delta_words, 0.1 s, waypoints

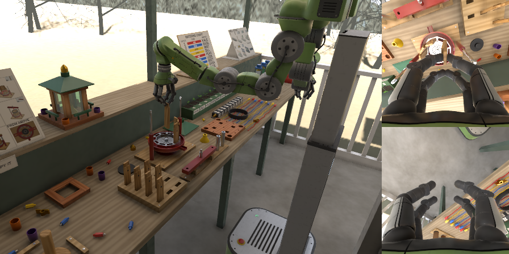R 769 583 1700, 0 100 0, -98 0 -18, 35, tips 18 -26 147, 18 26 147, -18 26 147, -18 -26 147. L -104 468 1202, 0 100 -1, -78 0 -63, 2, tips 18 8 146, 18 -10 147, -18 -5 145, -18 6 145. Base. Camera 785, 2 44 90, 100 -5 0

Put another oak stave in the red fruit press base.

R right 1 ccw 1 open 1t500498500i500500500m500500500r500499500 L right 4 up 35 away 95 ccw 24 close 1t500491495i500514493m500510496r500489495 B500500500
